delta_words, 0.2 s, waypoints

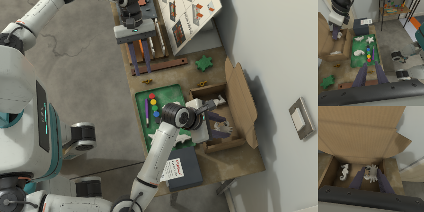R 198 1158 364, 64 76 9, 14 0 -99, 45. L -70 1120 560, 16 78 -61, -97 0 -25, 29. Base. Camera 2033, -1 93 36, 100 1 0

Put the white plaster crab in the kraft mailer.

R down 33 away 1 tipaway 0 close 5 L right 0 B500500500
